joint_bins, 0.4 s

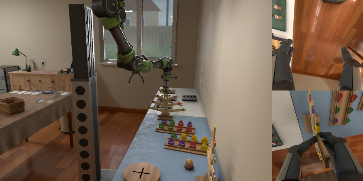R joints -44 25 68 17 -69 143, 474 184 1006, -4 -18 -98, -20 -96 19, 0, tips 0 -8 144, 12 8 146, -12 8 146. L joints 62 11 85 -38 -113 -71, 226 621 994, 0 0 -100, -100 0 0, 126, tips 0 75 145, 12 -74 147, -12 -74 147. Torso joints 840. Base. Camera 277 -1396 1404, -3 97 -24, 100 3 0

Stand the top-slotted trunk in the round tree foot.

128 127 135 127 122 130 0 128 128 128 128 128 128 128 128 128 128 128 128 128 128 128 255 128 128 128 128 128 128 128 128 128 128 128 128 128
